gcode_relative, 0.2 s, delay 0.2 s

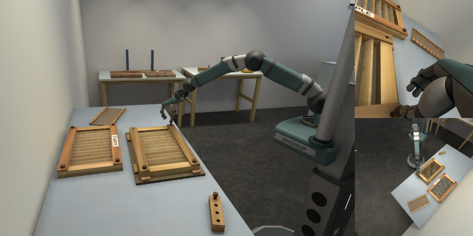R 666 423 99, 0 0 -100, 83 56 -1, 27, tips 15 26 125, 24 68 125, 6 68 126. Base. Camera -440 1083 617, 78 -51 -37, -53 -85 5

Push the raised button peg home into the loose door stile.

G91 G1 X-0.3 Y0.1 Z-11.2 A0.0 B0.0 C0.0 S26.3
